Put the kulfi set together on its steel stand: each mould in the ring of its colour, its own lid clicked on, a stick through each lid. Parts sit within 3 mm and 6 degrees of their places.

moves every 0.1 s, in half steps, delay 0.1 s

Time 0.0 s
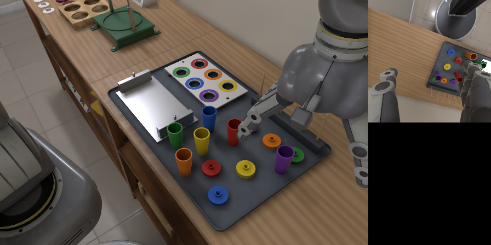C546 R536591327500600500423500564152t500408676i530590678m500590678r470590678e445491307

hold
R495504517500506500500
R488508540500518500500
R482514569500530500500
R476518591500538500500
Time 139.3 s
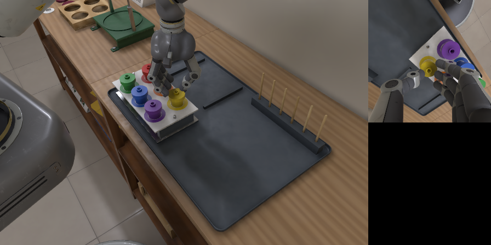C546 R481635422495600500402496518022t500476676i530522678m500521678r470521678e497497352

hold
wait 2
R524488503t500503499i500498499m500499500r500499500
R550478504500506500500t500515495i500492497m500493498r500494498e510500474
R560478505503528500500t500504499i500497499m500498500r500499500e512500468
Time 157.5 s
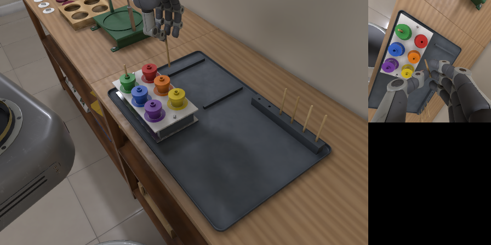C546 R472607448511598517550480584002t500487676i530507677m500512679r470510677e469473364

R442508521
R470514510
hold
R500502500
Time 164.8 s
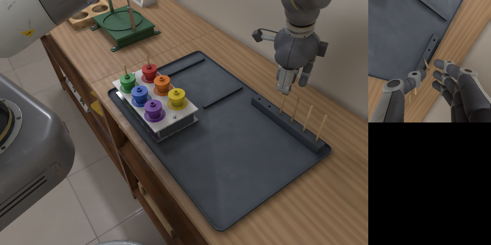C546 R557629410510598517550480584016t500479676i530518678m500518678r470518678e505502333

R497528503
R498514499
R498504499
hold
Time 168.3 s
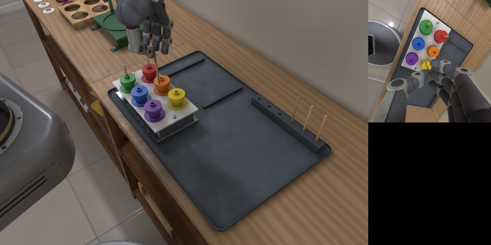C546 R465605424511598517550480584002t500487676i530510677m500512679r470509678e460461349

R448522508
R476526503
R493514502
hold
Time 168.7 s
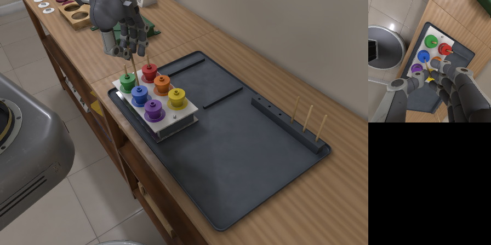C546 R452608426511598517550480584002t500487676i530510677m500512679r470509678e455461356

hold
hold
hold
hold
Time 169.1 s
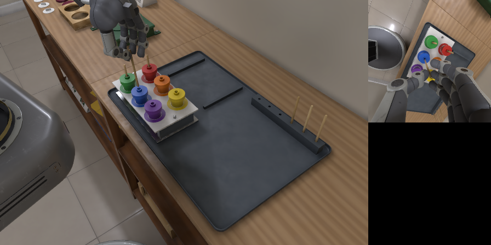C546 R452608426510598517550480584002t500487676i530510677m500512679r470509678e455461356

hold
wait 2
R500510503499500502500
R503518505496500502500
R503524505496500502500e521520518
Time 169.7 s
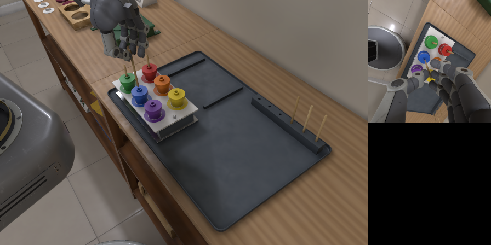C546 R452609426510598516550481585002t500487676i530510677m500512679r470509678e456462357

R500528503e515518519
R500540497e508520531
R500554497
R500568500
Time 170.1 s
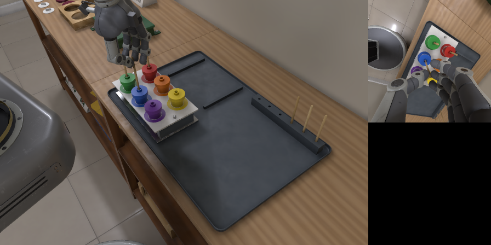C546 R453616427509599514550483585002t500487676i530510677m500512679r470509678e459466363

R500572500
R500556500
R500534500
R500516500
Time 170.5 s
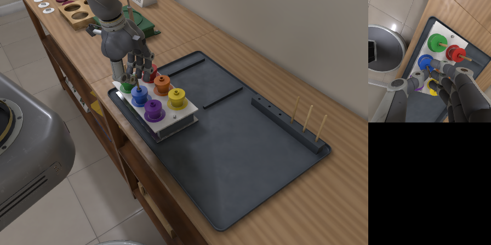C546 R453630427509599514550483585002t500487676i530510677m500512679r470509678e458474375

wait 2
Rt500502499m500496498
Rt500501500m500499500
Rt500499500i500501500m500501500r500501500
Rt500498500i500503500m500502500r500503500
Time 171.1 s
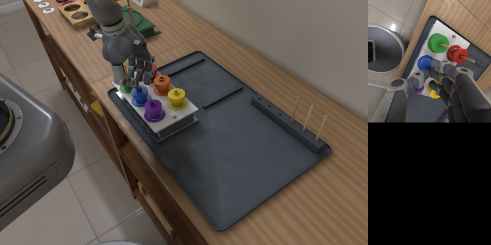C546 R453633427509598515550483585003t500487676i530510677m500513680r470509678e458475376

Rt500496500i500504500m500503500r500504500
Rt500495500i500505500m500504500r500505500
Rt500495500i500504501m500505499r500506500
Ri500503501m500503499
Ri500502501m500501499
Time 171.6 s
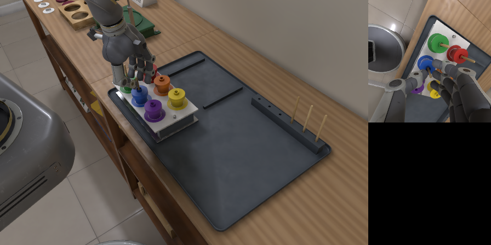C546 R453633427509598515550483585011t500482676i530515677m500517679r470514678e458475377

Ri500502500
hold
Ri500501500
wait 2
R500474500t500499500i500501500m500501500r500501500
R507452498
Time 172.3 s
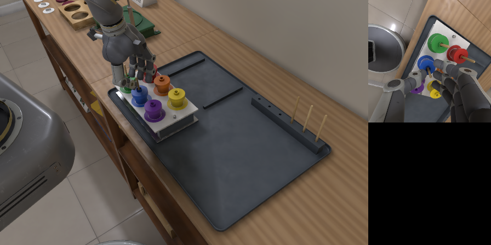C546 R453633427509598515550483585014t500481676i530517678m500518678r470517678e458475377

R545456489
R584472480
R605488478e561502442
R609496476e563510446
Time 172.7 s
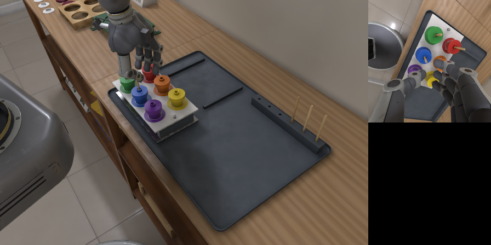C546 R462624424510598515550482585016t500480676i530518678m500519678r470518678e463470366

R607500475e559514448
R606500476501500498500e555516450
R606500476
R609500476
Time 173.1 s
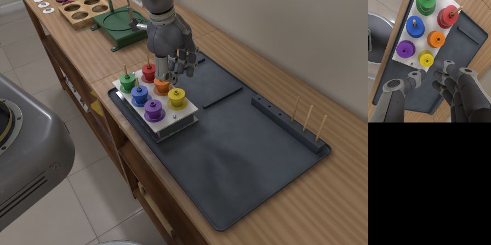C546 R486623419509598515550482585016t500480676i530518678m500519678r470518678e476473354

R609502476
R606502476501500498500
R606500476
R606500476e545536449
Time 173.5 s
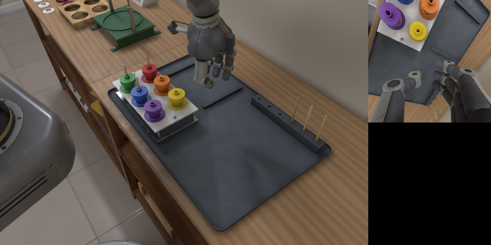C546 R510624413510598515550482585016t500480676i530518678m500519678r470518678e487479343

R606500476501500498500
R609502476
R608502477
R606502476501500498500
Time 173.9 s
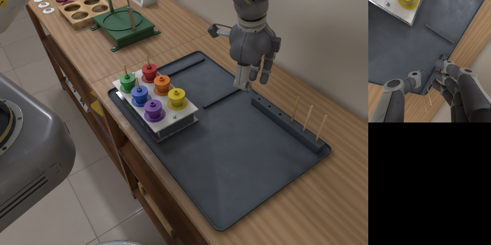C546 R534624408510598516550481585016t500480676i530518678m500519678r470518678e496487332

R605502478
R601506476e532552475
R577514482e527548484
R550522488e517534496
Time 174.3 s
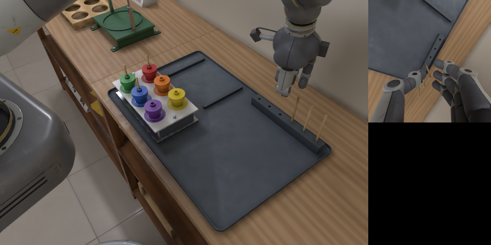C546 R557625403510598517550481585016t500480676i530518678m500519678r470518678e504498326

R522514496
hold
hold
hold
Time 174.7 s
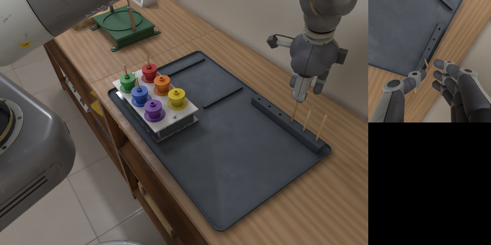C546 R564628401510598517550481585016t500480676i530518678m500519678r470518678e506503326

hold
hold
hold
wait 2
R493518505
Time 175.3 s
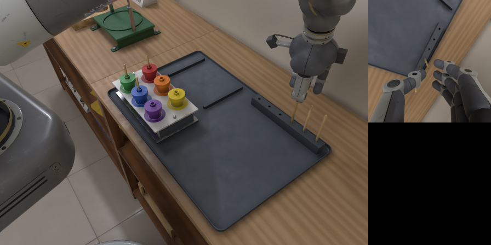C546 R564627401510598517550480585016t500480676i530518678m500519678r470518678e506503326

R488536508
R492538506
R497528503
R501514498
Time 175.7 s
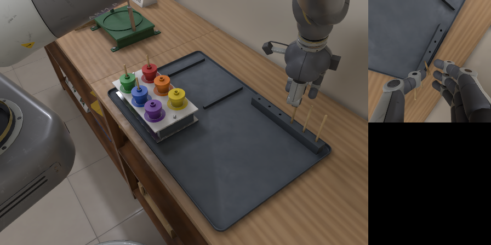C546 R562633402510598517550481585016t500480676i530518678m500519678r470518678e507506328

hold
R498500499
hold
R500500500
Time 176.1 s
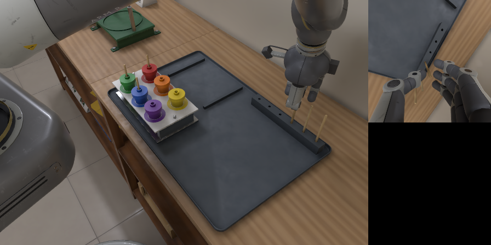C546 R562635402510598517550480585016t500480676i530518678m500519678r470518678e508507328

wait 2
Rt500505500i500496500m500495500r500496500
Rt500506500i500495500m500494500r500495500
Rr500495500
Rt500506500i500495500m500494500r500495500
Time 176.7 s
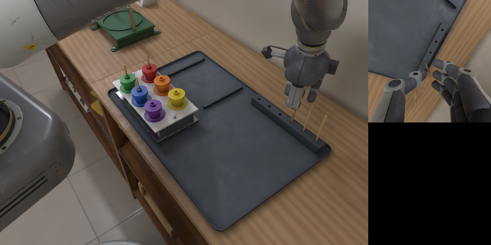C546 R562635402510598517550480585010t500483676i530516678m500516679r470516678e508507328

Rt500506500i500495500m500494500r500495500
Rt500503500i500495500m500497500r500495500
Rt500500499i500495500m500499499r500495500
Rt500504498i500500499m500495498r500499499
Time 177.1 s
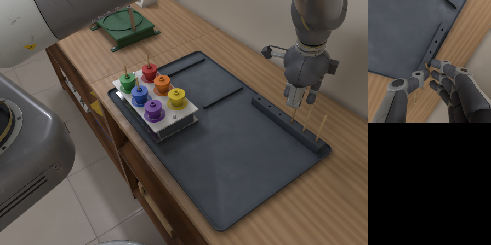C546 R562635402510598517550480585003t500487677i530511678m500513679r470511678e507507328

R500494500
R500468500t500505498i500501499r500501499
R493442502
R464440514
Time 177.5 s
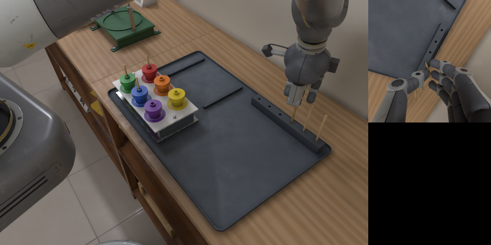C546 R562632402510598517550480585002t500487676i530509677m500513679r470509677e507505328

R432454526t500504499
R414466534e471450512
R410474533
R409480531
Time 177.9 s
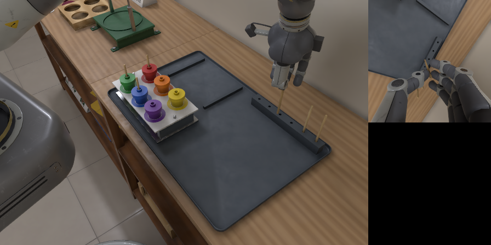C546 R549622407511598517550480585002t500488676i530509677m500513679r470509677e501493329

R409480534
R409480534
R410482533
R410482533
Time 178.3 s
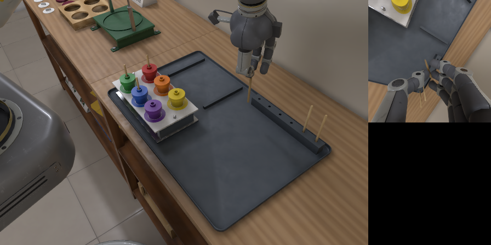C546 R529617414511598517549480585002t500488676i530509677m500513679r470509677e492483335

R409480534e468470525
R409480534
R410482533
R409482534
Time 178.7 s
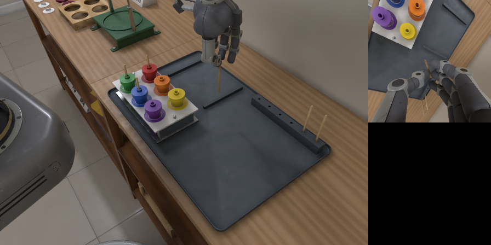C546 R509613422511598517550480585002t500488676i530509677m500513679r470509677e484475342

R409480534
R409480534
R409482531e465484525
R410484533
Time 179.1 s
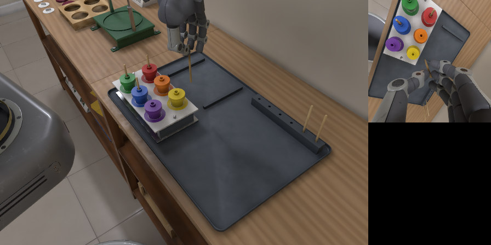C546 R489608430511598517550480585002t500488676i530509677m500513679r470509677e474470350

R414490531
R436504524
R464514514502500501500
R488512505
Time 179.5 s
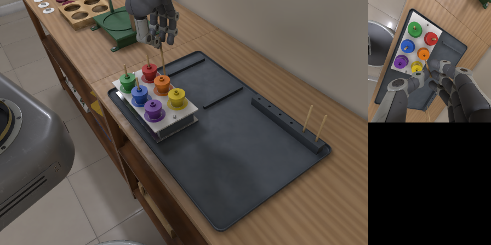C546 R471607436511598516549480585002t500488676i530509677m500513679r470509677e467468357

R497504500
hold
hold
hold
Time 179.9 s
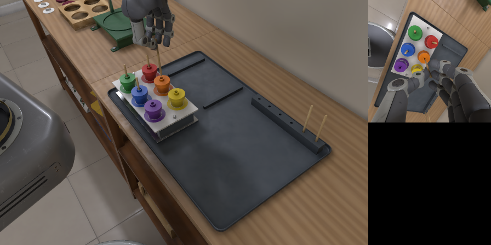C546 R469608437510598517550480584002t500488676i530509677m500513679r470509677e467468358

hold
hold
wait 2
R502510504496500502500
R502518507493500502500
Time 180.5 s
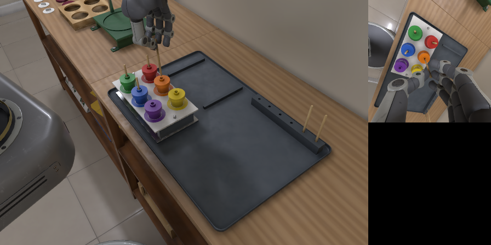C546 R469608437510598517550480584002t500488676i530509677m500513679r470509677e467468358

R502524504
R500528500
R500538500
R500554500
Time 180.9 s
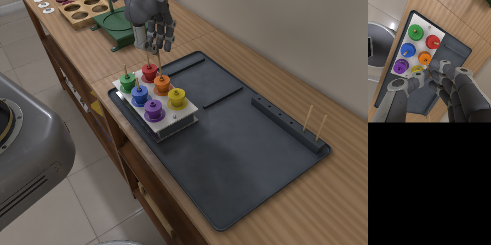C546 R469614438509599514550483585002t500488676i530509677m500513679r470509677e469472362

R500570500e511536539
R500572500
R501556498
R500536500
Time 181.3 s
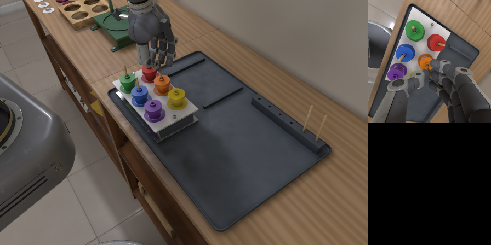C546 R469628438509599514550483585002t500488676i530509677m500513679r470509677e471480371

R500516500
R498504499
hold
hold
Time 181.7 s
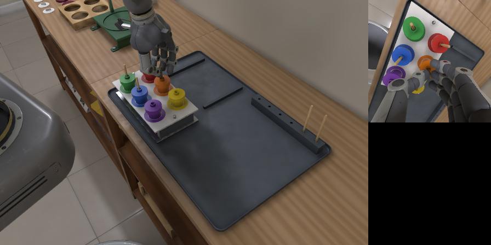C546 R469633438509599514550483585002t500488676i530509677m500513679r470509677e471482374

Rt500502499
Rt500501500m500498500
Rt500499500i500501500m500501500r500501500
Rt500498500i500503500m500502500r500503500
Rt500496500i500504500m500503499r500504500
Rt500495500i500505500m500504500r500505500
Rt500494500i500505501m500504500r500506501
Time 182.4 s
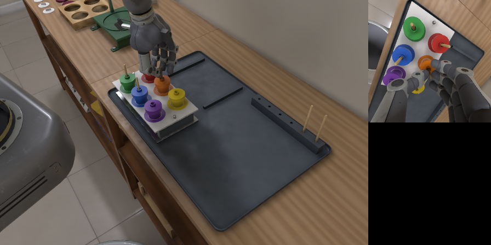C546 R469633438509599514550483585005t500486676i530511677m500515679r470511677e471482374

Ri500504501m500502500
Ri500503501m500501499
Rm500500499
Rr500501500
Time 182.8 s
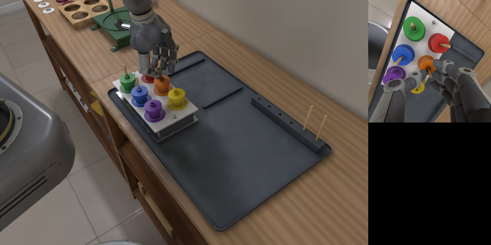C546 R469633438509599514550483585014t500480676i530517678m500518678r470517678e471482374

Rr500501500
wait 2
R500474500t500499500i500502500m500501500r500501500
R508452497
R540456482r500501500
R576472465
